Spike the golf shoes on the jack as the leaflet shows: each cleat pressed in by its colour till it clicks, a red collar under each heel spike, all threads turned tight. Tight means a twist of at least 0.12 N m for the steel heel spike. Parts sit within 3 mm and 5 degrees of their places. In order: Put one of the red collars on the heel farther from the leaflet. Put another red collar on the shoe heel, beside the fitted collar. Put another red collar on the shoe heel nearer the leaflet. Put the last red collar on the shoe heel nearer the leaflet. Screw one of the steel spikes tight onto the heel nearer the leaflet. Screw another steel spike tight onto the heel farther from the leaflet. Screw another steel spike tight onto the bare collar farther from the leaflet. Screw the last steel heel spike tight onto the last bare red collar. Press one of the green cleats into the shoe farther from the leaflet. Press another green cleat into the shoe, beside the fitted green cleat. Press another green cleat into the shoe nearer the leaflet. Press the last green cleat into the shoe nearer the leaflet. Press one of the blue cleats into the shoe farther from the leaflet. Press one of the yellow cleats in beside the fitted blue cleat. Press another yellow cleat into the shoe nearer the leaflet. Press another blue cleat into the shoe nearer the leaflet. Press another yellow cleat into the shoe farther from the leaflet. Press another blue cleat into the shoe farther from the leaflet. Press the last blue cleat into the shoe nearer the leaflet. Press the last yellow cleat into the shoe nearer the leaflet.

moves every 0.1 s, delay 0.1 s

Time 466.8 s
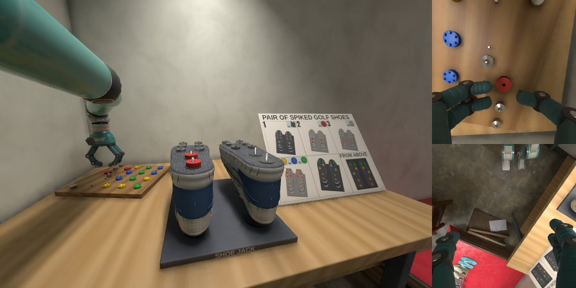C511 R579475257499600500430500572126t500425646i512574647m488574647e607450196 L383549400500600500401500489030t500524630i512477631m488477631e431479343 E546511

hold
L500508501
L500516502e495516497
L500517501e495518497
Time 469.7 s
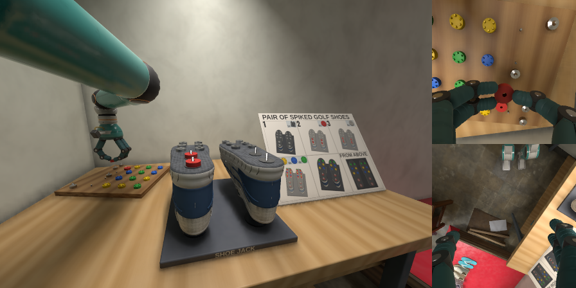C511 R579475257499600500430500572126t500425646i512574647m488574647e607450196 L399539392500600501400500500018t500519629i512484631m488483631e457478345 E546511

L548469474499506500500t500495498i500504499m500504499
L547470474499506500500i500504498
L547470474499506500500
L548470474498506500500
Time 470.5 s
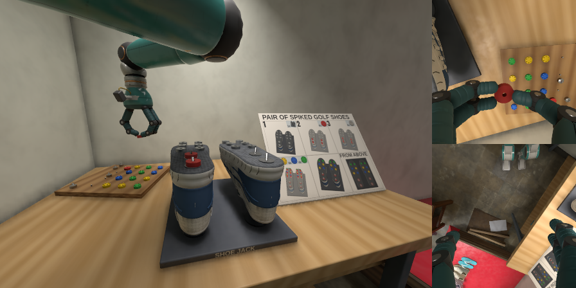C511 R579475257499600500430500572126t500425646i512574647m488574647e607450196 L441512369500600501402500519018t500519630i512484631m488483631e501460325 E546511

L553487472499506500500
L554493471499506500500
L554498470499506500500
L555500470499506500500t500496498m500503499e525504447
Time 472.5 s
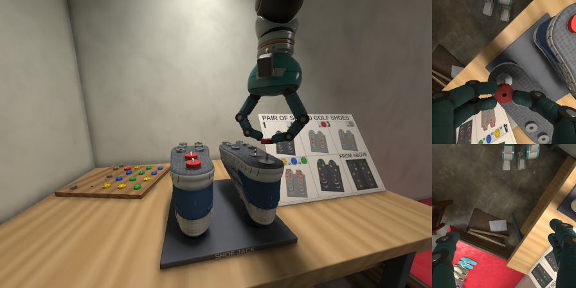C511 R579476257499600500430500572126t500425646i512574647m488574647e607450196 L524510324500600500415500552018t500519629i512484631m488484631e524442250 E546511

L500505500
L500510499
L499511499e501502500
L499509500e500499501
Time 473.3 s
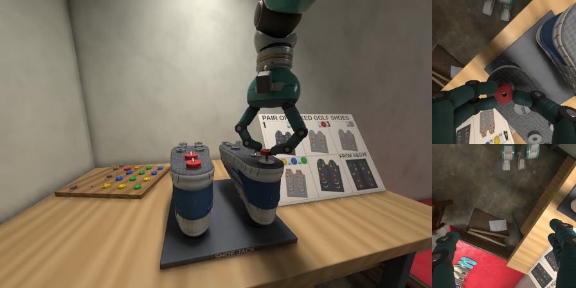C511 R579476257499600500430500572126t500425646i512574647m488574647e607450196 L524515324500600500415500552018t500519629i512484631m488484631e524443250 E546511

L500502500
hold
hold
hold
L500503500
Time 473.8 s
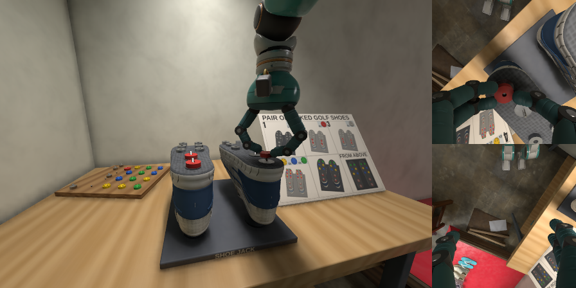C511 R579476257499600500430500572126t500425646i512574647m488574647e607450196 L524516324500600500415500552018t500519629i512484631m488484631e524444250 E546511

L500506500
L500507500
L500505500e500499501
hold
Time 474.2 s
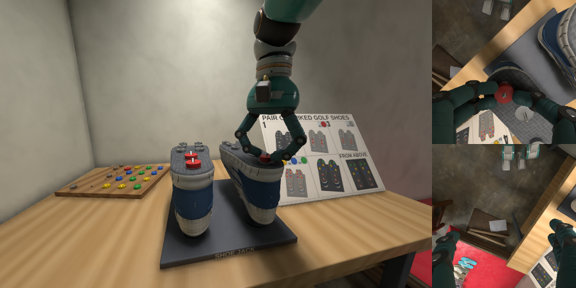C511 R579476257499600500430500572126t500425646i512574647m488574647e607450196 L524518324500600500415500552018t500519629i512484631m488483631e525444251 E546511

hold
L500501500m500503498
Lt500497499
Li500502499m500502499
Lt500499500i500501500m500501500
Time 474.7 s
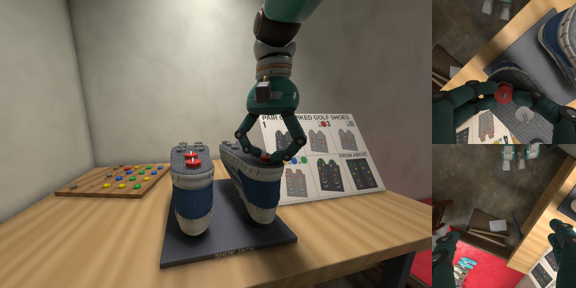C511 R579475257499600500430500572126t500425646i512574647m488574647e607450196 L524518324500600500415500552018t500519629i512484631m488483631e525444251 E546511

Lt500501500i500499500m500499500
Lt500503500i500498500m500498500
Lt500504500i500496500m500496500
Lt500505500i500495500m500495500
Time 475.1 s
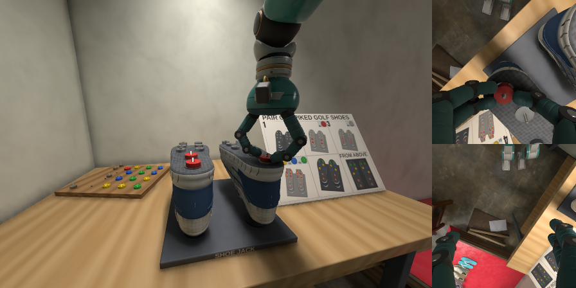C511 R579475257499600500430500572126t500425646i512574647m488574647e607450196 L524519324500600500415500552020t500520628i512483631m488482631e525444251 E546511

Lt500503501i500494500m500495500
hold
Lm500499499
hold
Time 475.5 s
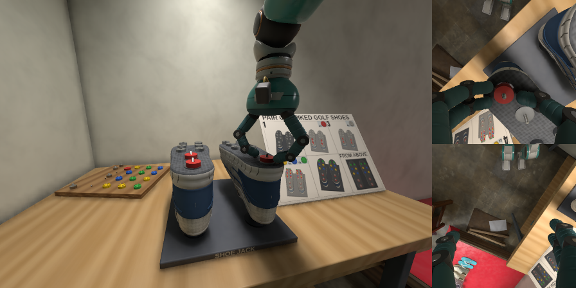C511 R579475257499600500430500572126t500425646i512574647m488574647e607450196 L524519324500600500415500552030t500524630i512477631m488477631e525444251 E546511

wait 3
L500498500
L500495500
L500491500
L500487500
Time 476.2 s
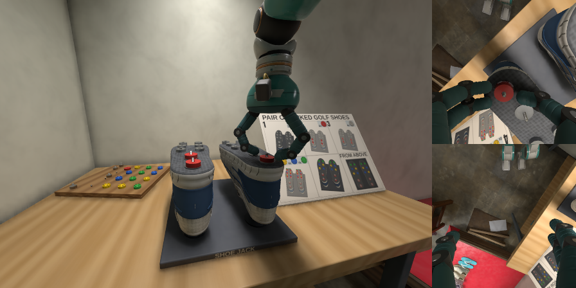C511 R579475257499600500430500572126t500425646i512574647m488574647e607450196 L524517324500600500415500552030t500524630i512477631m488477631e524443251 E546511

L500482500
L500478500
L500481500
L500488500
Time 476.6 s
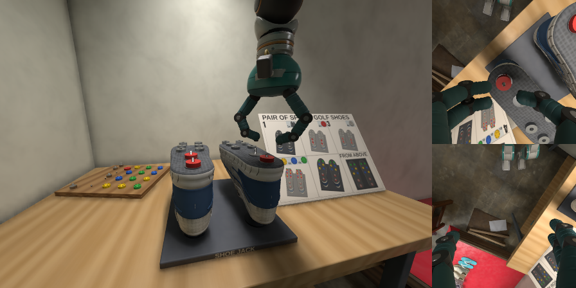C511 R579475257499600500430500572126t500425646i512574647m488574647e607450196 L524508324500600500415500552030t500524630i512477631m488477631e523440250 E546511

L500494500e498494500
hold
hold
hold
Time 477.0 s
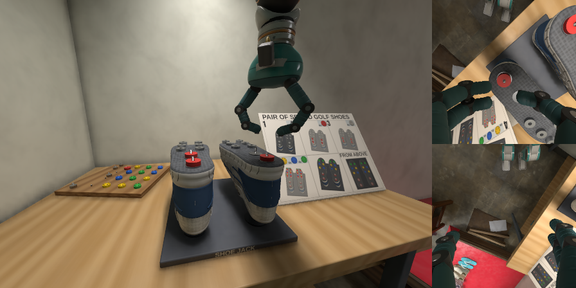C511 R579475257499600500430500572126t500425646i512574647m488574647e607450196 L524506324500600500415500552030t500524630i512477631m488477631e523438250 E546511

hold
B503505497
B508513492
B513521488
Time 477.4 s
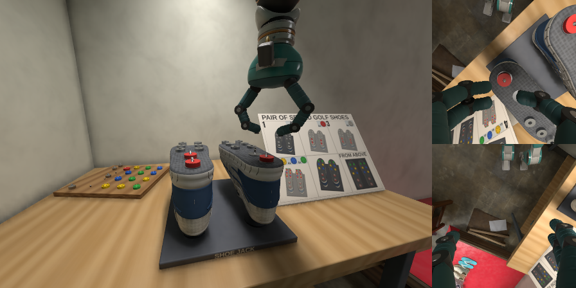C511 R580475257499600500430499572126t500425646i512574647m488574647e607450197 L524506324500600500415500552030t500524630i512477631m488477631e522438250 E546511

B517526485
B518527484
B516524485
B512519488
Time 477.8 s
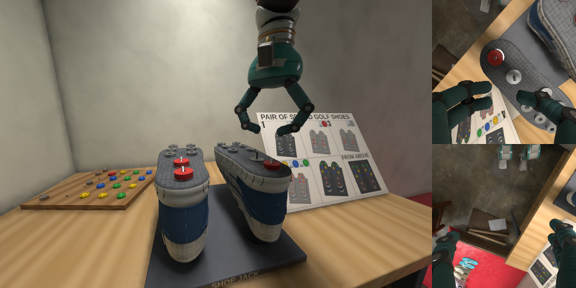C511 R579475257499600500430500572126t500425646i512574647m488574647e608450195 L524506324500600500415500552030t500524630i512477631m488477631e523438248 E546511

B506511493
hold
L500499498
hold
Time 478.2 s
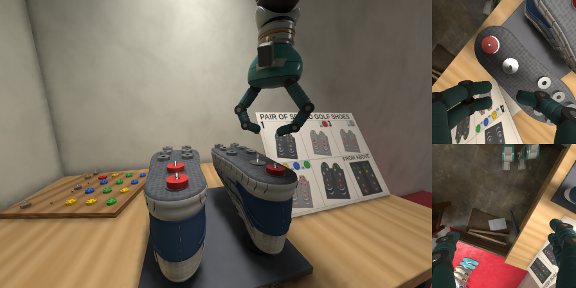C511 R579475257499600500430500572126t500425646i512574647m488574647e607450196 L524506324500600500415500552030t500524630i512477631m488477631e523438250 E546511

hold
hold
hold
hold
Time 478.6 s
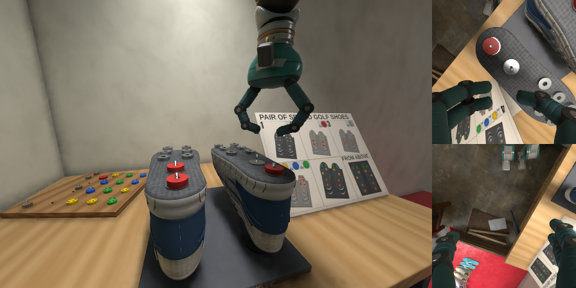C511 R580475257499600500430500572126t500425646i512574647m488574647e607450196 L524506324500600500415500552030t500524630i512477631m488477631e523438250 E546511

hold
L493500503500502500500
L485500507500505500500
L477500511500508500500
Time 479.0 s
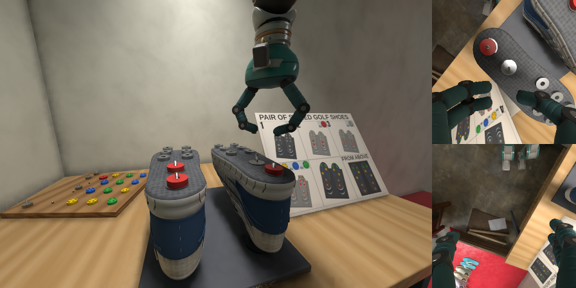C511 R580475257499600500430500572126t500425646i512574647m488574647e607450196 L521506325500600500417500555030t500524630i512476631m488477631e522437251 E546511

L470500515500509500500
L458500520500509500500
L448500524500510500500i500501499
L444500526500510500500e495491542
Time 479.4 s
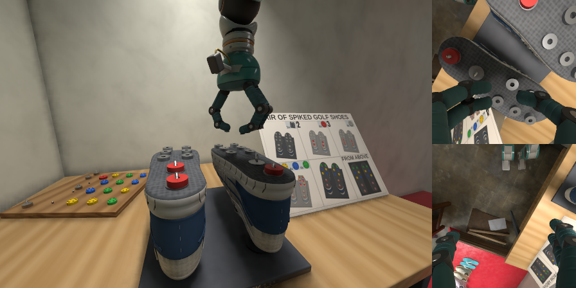C511 R580475257499600500430500572126t500425646i512574647m488574647e607450196 L506506332500600500424501565030t500524630i512476631m488477631e522433259 E546511

L444500527500509500500
L443501527500509501500
L443499527501510501500
L444500526501510501500
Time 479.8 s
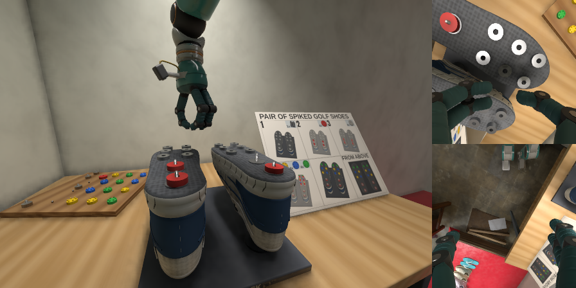C511 R579474257499600500430500572126t500425646i512574647m488574647e607449196 L481506344501600499434501575030t500524630i512477630m488477631e518428279 E546511

L444500526501510500500e471487548
L444500527500510500500e466488548
L443502526500509501500e463492546
L445509525500509501500
